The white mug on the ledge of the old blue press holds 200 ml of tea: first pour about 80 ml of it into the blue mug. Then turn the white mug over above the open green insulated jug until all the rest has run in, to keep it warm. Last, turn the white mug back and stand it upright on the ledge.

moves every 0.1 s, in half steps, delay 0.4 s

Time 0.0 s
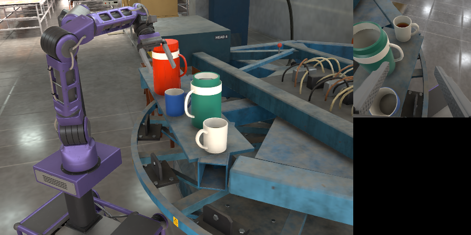C525 R484591541537566435412503453080e405558514

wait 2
R500500498502502498500
R502502496506506496500
R503502492511510491500
R505502490515514489500
R507502486519518487500
R509504483521522485500
R509506481525526480500e504508474
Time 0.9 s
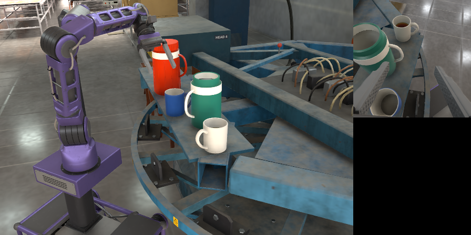C525 R484591540536567436410507456080e405558513

R511506479529530478500e506510468
R512508475533536478500e504512468
R512508473537540476500e500514466
R512508471538544474500e500514464
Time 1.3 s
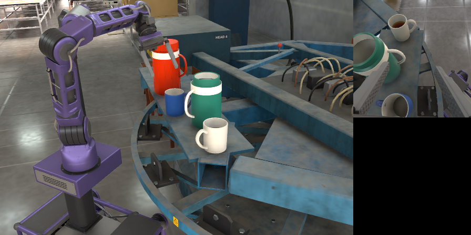C525 R485591537535573441407522472080e405559510

R514508469541548475500e500516462
R516510469543552475500e502518460
R516510465545558475500e499520458
R514510463549562475500e497522456
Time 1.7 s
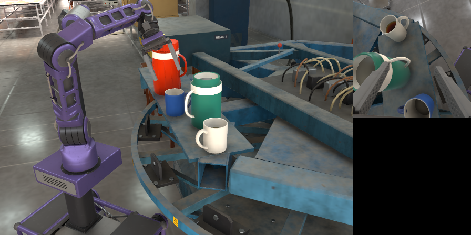C525 R488593531534580451409542506080e406562503

R516510463551566477500e497524454
R516510461551570481500e497526454
R518512461551572483500e497528456
R517512459553574485500e495532454
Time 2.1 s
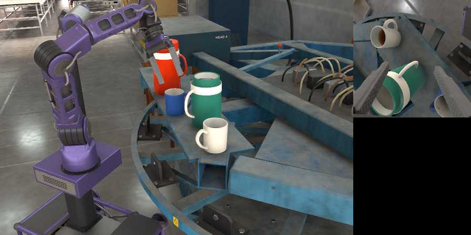C525 R491595525533587464426548548080e406566494

R515512459553574489500e493534454
R515512457556576491500e493534456
R515514457556578495500e491536456
R515512455556578497500e491536458
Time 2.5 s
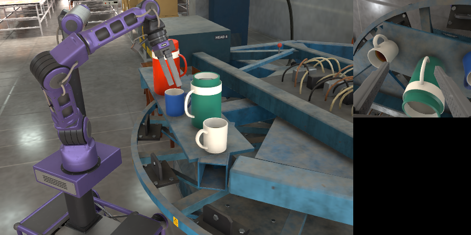C525 R495597516532593484475525594080e405571485

R515512457554576501500e492538460
R515514457554576505500e492538462
R513514457555574507500e492538462
R513514457555572509500e490540465
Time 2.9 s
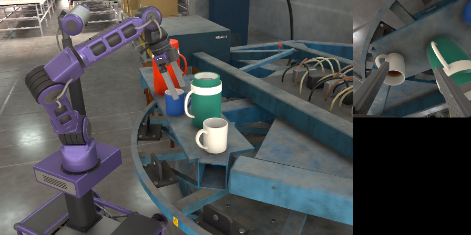C525 R498600507534594504531484594080e403578475

R511514457553568511500e490540469
R512512459551564513500e490538471
R510512459549560515500e490536473
R510514461547556515500e490536475
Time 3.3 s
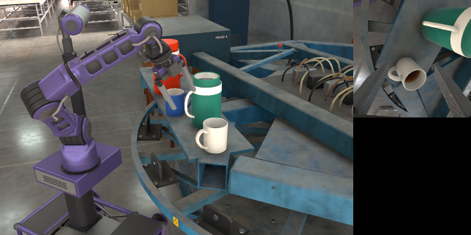C525 R501603497539590522574456550080e402587467

R508514463545552515500e491534479
R508512465543548515500e491532481
R506512470539542516500e493530482
R506512470535538514500e493528484
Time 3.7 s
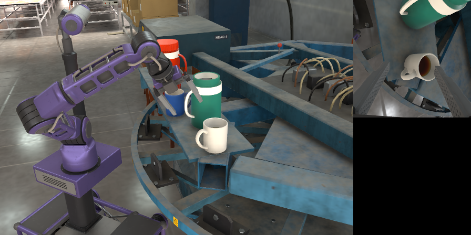C525 R504605489543583536590456494080e400595461

R506510474533534514500e489524489
R505510478529530512500e493520488
R503508482523524511500e495518490
R501506484519518509500e496516492
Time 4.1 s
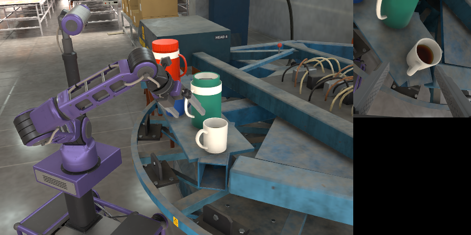C525 R505608481548576545584475452080e398602456

R501504488514514507500e498512496
R502504492510510503500
R502502496506506502500
hold
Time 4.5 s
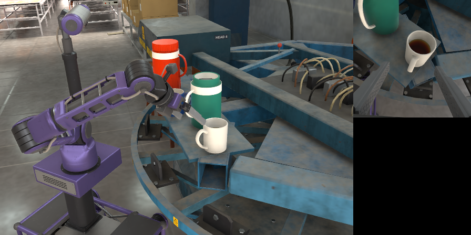C525 R506610477551571549574494433080e396606454

R500500500
hold
hold
R500504502500502500465
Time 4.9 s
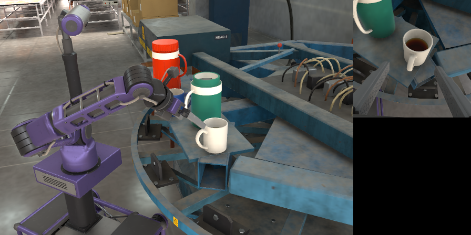C525 R507610475552569551569500428080e396608453

R502510504500506498500
R504522508502512498500
R507534510502518498500
R511552515502522496500e460512496
R517568519502524496487e462516496
R521572521502518498500e478516495
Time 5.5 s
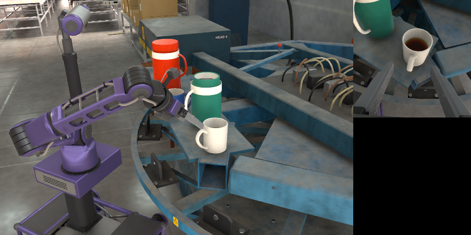C525 R507611476554568549568500427065e394608453

R525566518502510498500e494510496
R523550515e504508496
R519534513500502500500e510504497
R515522509e510504497
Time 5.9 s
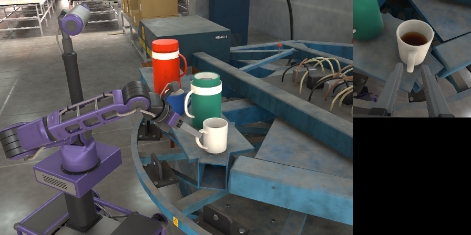C525 R510624479563566541555500416032e387610453

R510514505
hold
R502502502
R500500500500500500468
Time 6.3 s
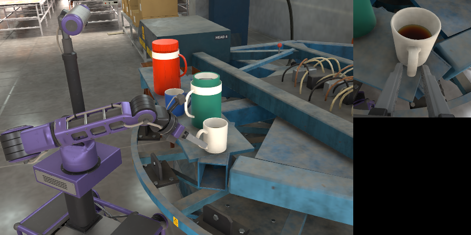C525 R515634482565565539552500414032e387612452

hold
hold
hold
hold
